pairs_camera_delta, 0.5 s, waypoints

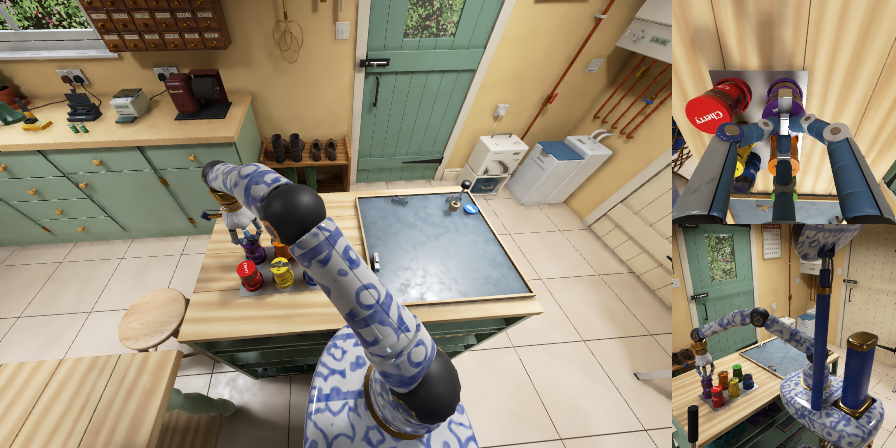R -282 45 768, 2 65 76, 41 -70 59, 9, tips 0 -12 145, 11 7 145, -11 6 145. Base. Head -4 50. Camera 742, 0 -64 -77

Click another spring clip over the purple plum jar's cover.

position x=+0 y=+4 z=+4 rotation rx=+0.2 ry=+0.1 rz=+0.1 grip=-9 thumb thumb_x=+0 thumb_y=+8 thumb_z=-3 index index_x=-9 index_y=-6 index_z=-5 middle middle_x=+9 middle_y=-5 middle_z=-5 | base forward=+0 left=+0 turn_left=+0.0
